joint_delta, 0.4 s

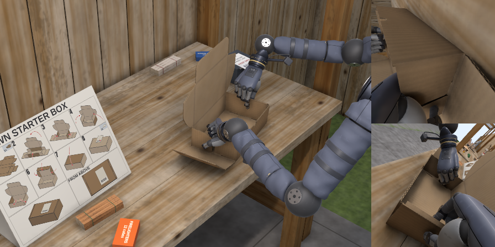R joints 52 14 -49 60 85 -74 -69, 578 -15 54, 0 13 -99, -8 99 13, 0, tips 16 34 123, 17 52 123, 7 45 59, -10 43 56, -22 42 51. L joints 15 34 -24 99 45 -47 -81, 589 230 25, 73 23 -64, -15 97 18, 0, tips 18 -35 107, 20 -49 107, 6 -46 63, -10 -43 56, -22 -42 51. Torso joints 734. Base. Camera -268 1485 1180, 49 -65 -58, -80 -60 1

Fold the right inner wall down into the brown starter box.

R510474460459449507516500t503529487i505477487m500500504r500500500l500500500 L506497496489504502494501t503479485i503515489m500501500r500500500l500500500 T498 B500500500
